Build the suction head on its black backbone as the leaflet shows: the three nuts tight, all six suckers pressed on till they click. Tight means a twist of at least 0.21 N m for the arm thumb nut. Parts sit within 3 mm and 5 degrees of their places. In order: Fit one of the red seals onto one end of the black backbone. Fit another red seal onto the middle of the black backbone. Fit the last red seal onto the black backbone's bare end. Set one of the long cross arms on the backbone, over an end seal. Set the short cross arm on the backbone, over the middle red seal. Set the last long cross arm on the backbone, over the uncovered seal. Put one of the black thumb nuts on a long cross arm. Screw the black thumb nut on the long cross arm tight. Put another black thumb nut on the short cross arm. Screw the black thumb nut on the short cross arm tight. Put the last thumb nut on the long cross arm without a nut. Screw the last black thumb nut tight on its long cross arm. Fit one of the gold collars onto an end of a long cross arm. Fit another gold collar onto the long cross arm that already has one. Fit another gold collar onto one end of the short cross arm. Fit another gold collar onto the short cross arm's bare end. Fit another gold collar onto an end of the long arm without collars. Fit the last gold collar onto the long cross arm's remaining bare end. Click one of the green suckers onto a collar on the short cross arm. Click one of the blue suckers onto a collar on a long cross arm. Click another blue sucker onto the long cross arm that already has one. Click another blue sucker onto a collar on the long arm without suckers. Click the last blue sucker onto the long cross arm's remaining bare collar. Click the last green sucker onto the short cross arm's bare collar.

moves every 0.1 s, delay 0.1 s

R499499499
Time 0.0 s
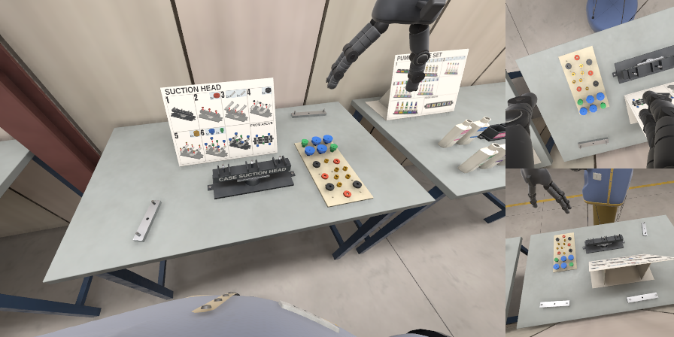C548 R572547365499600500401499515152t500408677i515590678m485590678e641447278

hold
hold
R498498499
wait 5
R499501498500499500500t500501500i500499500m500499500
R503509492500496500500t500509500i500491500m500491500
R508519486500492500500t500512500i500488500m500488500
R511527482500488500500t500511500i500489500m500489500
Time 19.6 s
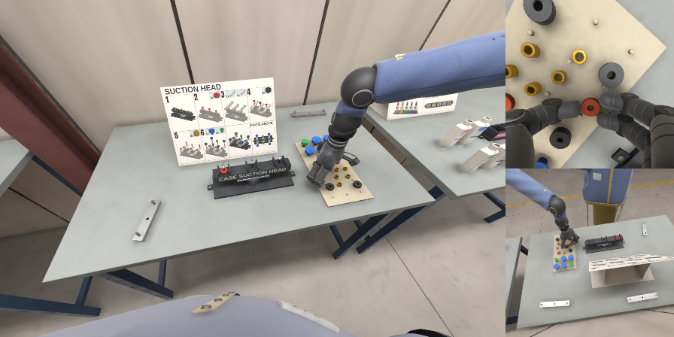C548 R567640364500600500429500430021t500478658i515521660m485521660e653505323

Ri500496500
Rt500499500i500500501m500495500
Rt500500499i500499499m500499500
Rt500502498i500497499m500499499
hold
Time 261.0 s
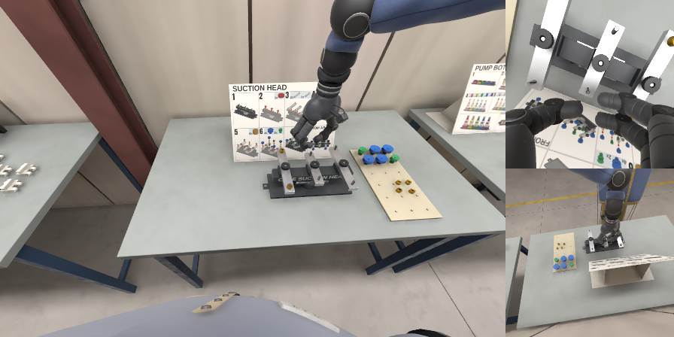C548 R557604372499600500413499451017t500479659i515519660m485519660e647484316

R554506490500467499500e535508467
R553507490499467499500e533510468
R551507491500466499500e530510468
R551507491500466499500e528511468
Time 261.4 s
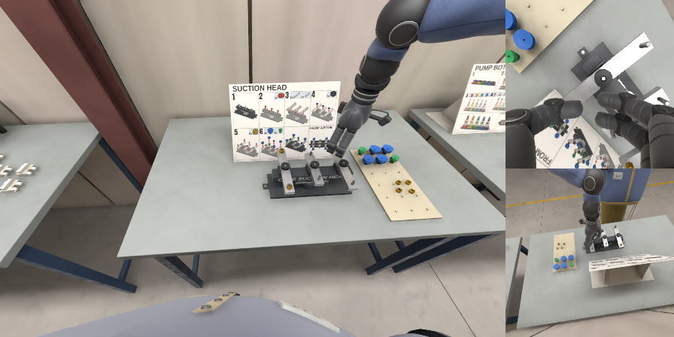C548 R580607369499600500446499416017t500479659i515519660m485519660e662487302

R550507491500467499500e527511468
R550506491500467499500e526512468
R551507491500466499500e524513468
R552507491500466499500e523514467
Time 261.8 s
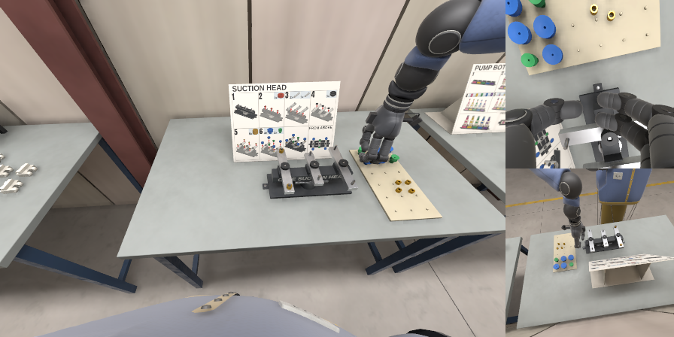C548 R602611366499600500492500400017t500479659i515519660m485519660e673492288

R553508491500466499500e523516467
R554510491500467499500e521517468
R554514490500468499500e520519470
R553520491500469499500e520525473
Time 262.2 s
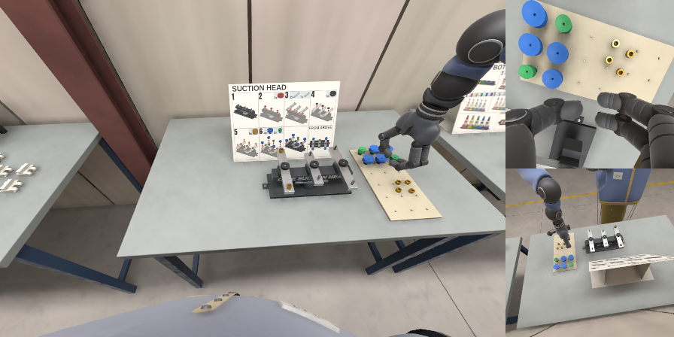C548 R625615362499600500540500408017t500479659i515519660m485519660e682498274

R548527492500472499500e521536478
R540533493500476498500e517536485
R525533495500482498500e512531493
R511526498500487499500e509528498
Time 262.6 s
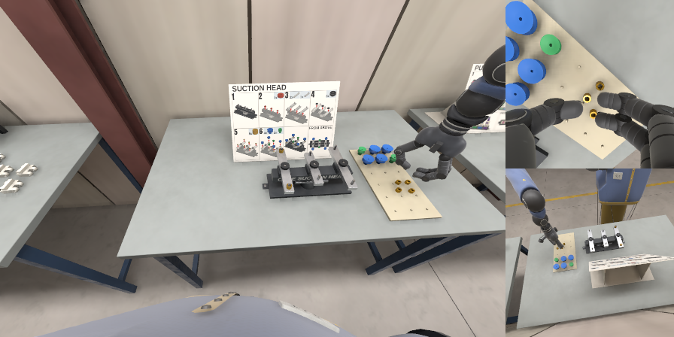C548 R644628360499600499572500430017t500479659i515519660m485519660e689512267

R502515499
R500504499501498499500
hold
hold
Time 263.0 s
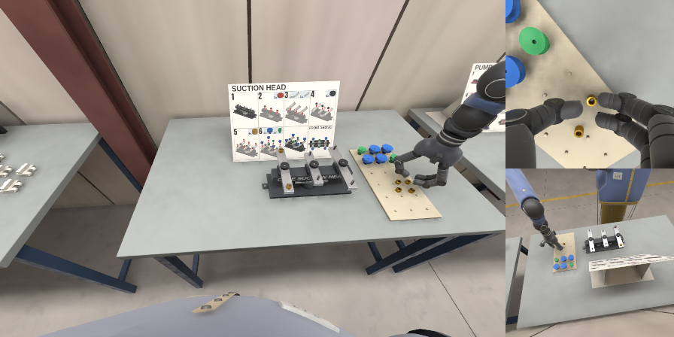C548 R646634359500600500578500437017t500479659i515519660m485519660e690516266

hold
R499500500
R499503500
R498507501
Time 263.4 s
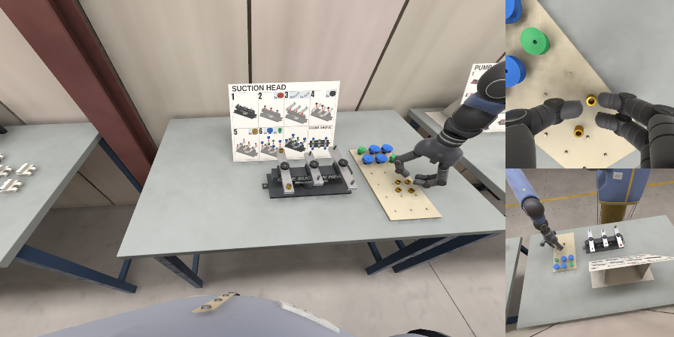C548 R646634359500600500577500437017t500479659i515519660m485519660e690516267

R498509500
R499510500
R499508499
R499507499
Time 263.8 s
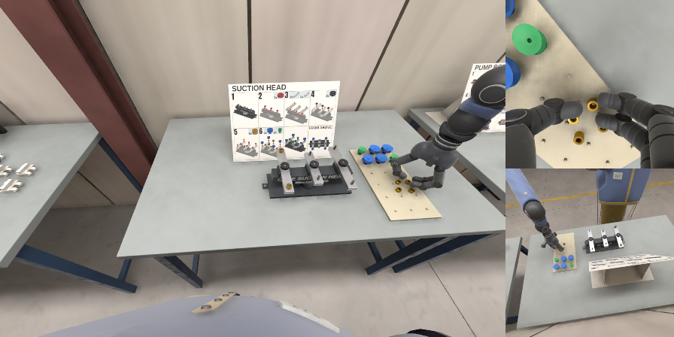C548 R646638360500600500577500437017t500479659i515519660m485519660e690518268

R499505499
R499503499
R499502499
Rt500504500i500496500m500496500
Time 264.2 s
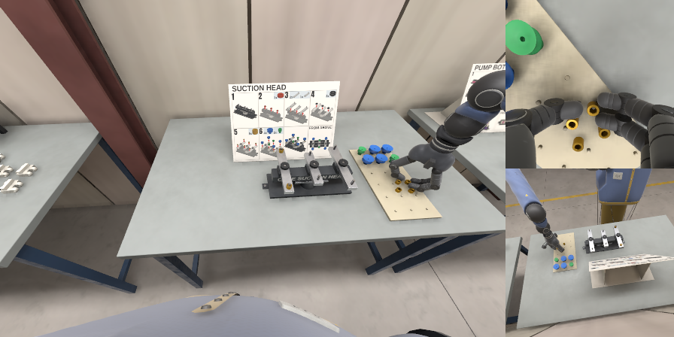C548 R646640360500600500577500437017t500480658i515519660m485519660e690519269

Rt500505500i500495500m500495500
hold
Rt500503501i500496501m500496501
Rt500502501i500496501m500501501
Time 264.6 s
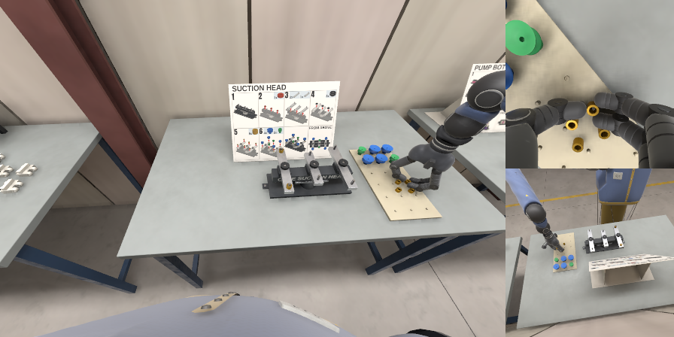C548 R646640360500600500577500437007t500485658i515514659m485514659e690519269

Rt500503501i500496501
Rt500499500i500501500m500499500
Rt500500499i500500499m500498499
Rt500500499i500499499m500496499
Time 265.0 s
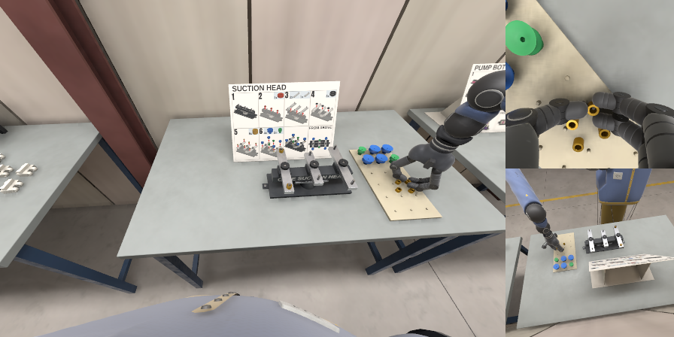C548 R646640360500600500577500437006t500485658i515513659m485514659e690519269

Rt500501500
Rm500498500
hold
hold
R498497499
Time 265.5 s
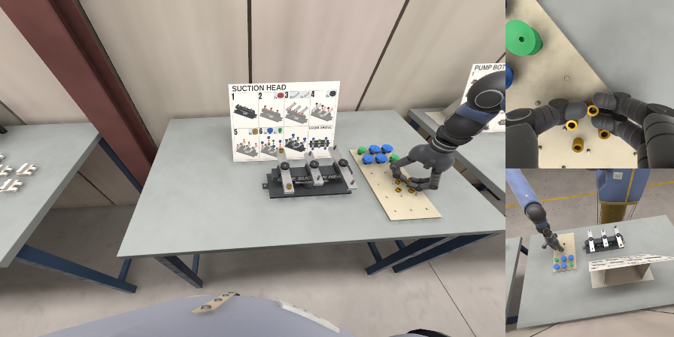C548 R646640360500600500577500437005t500485657i515513659m485513659e690519269

R498492499
R498485499i500498500m500498500
R496477499t500502499
R489467498500499500500e497487498
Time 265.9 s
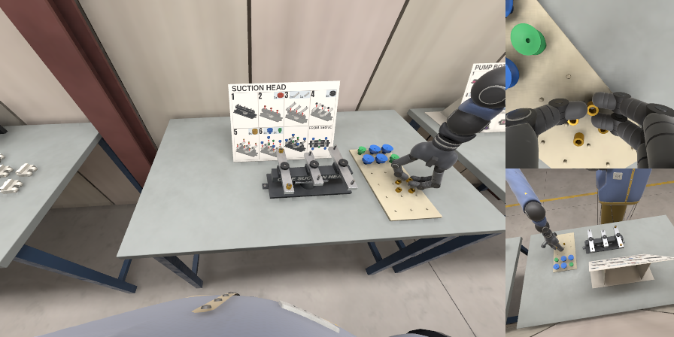C548 R645635360500600500577500437005t500485658i515512660m485513660e690517267

R479460497m500497499e495482500
R464460494500498500500i500498499e492480506
R452465493499498500500
R445472491499497500500t500503499
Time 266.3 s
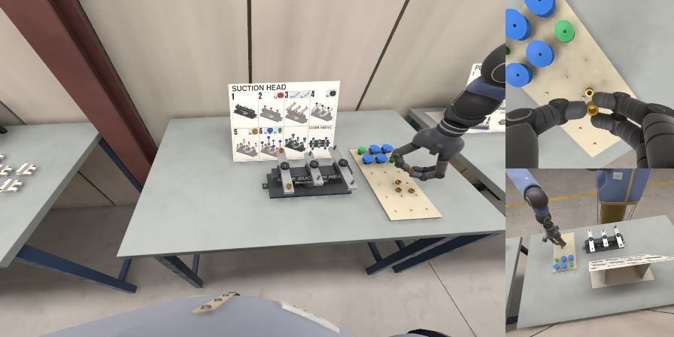C548 R632620358500600500579500439004t500485658i515512660m485512660e687509269

R442477492e486480521
R440481491500497501500e484480523
R439482491500497501500e482480526
R439484490499497501500e480481529
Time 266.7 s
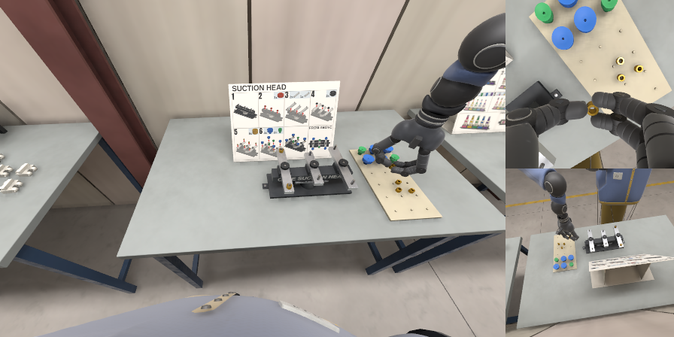C548 R608612354501600501581500442004t500486658i515512660m485512660e680499279

R439485490499497501500e477480530
R438486491499497501500e475480531
R438485491500497501500e473481531
R438487491500497501500e471482532
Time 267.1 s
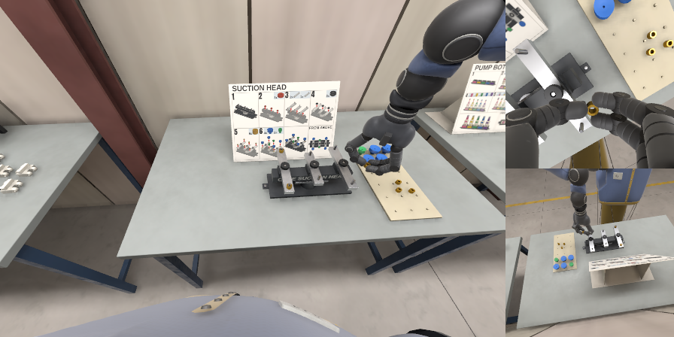C548 R583606350501600500584499445004t500486658i515512660m485512660e668488293

R438489490500497501500e469483533
R439495491499498502500e467486535
R445501491499498502500e468492534
R460510494e477501528
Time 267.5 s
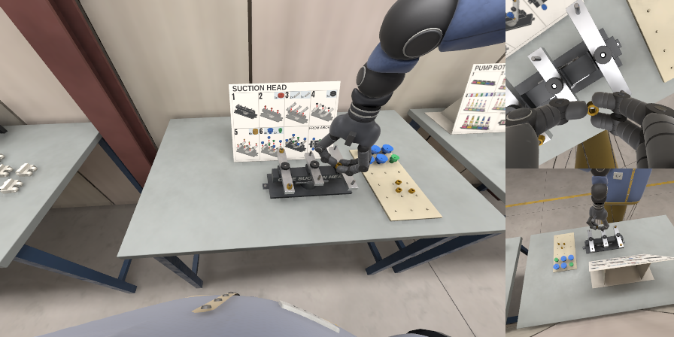C548 R559604346501600500586499449004t500486658i515512660m485512660e652481308

R476516496500499501500
R489512497
R496504498
hold
